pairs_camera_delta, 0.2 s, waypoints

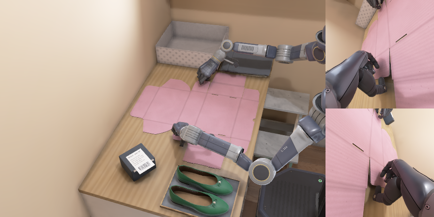R 227 -145 1868, -27 62 74, -65 46 -61, 15, tips 16 26 106, 17 67 107, 6 43 74, -10 40 67, -21 39 59. L 82 144 1588, -26 60 76, 2 79 -61, 16, tips 17 -25 106, 17 -68 107, 6 -44 74, -10 -40 66, -21 -39 60. Base. Camera 2009, -9 -72 -69

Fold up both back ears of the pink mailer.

R: position x=-2 y=+1 z=-6 rotation rx=-0.2 ry=-0.2 rz=+0.2 grip=-13 thumb thumb_x=+2 thumb_y=+6 thumb_z=-3 index index_x=+0 index_y=+0 index_z=+0 middle middle_x=+1 middle_y=+0 middle_z=+0 ring ring_x=+0 ring_y=+0 ring_z=+0 little little_x=+0 little_y=-1 little_z=+1 | L: position x=+2 y=-5 z=+1 rotation rx=+0.1 ry=+0.1 rz=+0.0 grip=-15 thumb thumb_x=+2 thumb_y=-8 thumb_z=-3 index index_x=+0 index_y=+1 index_z=+0 middle middle_x=+0 middle_y=+0 middle_z=+0 ring ring_x=-1 ring_y=+0 ring_z=+0 little little_x=+1 little_y=+0 little_z=+0 | base forward=+1 left=+0 turn_left=+0.0
